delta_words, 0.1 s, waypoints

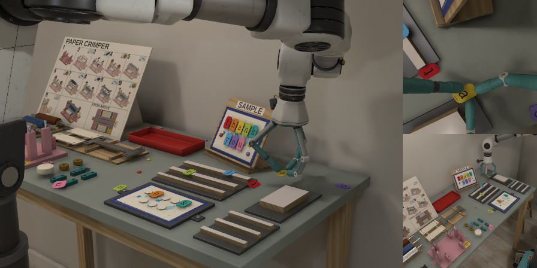R 198 499 1240, -4 100 1, 99 4 -15, 19, tips 0 -17 167, 12 7 166, -14 9 167. Base. Camera 510, 0 29 96, 100 0 0

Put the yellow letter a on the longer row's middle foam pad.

R left 52 up 1 near 18 tipaway 0 close 15t500502499i499499499m502498499 B500500500
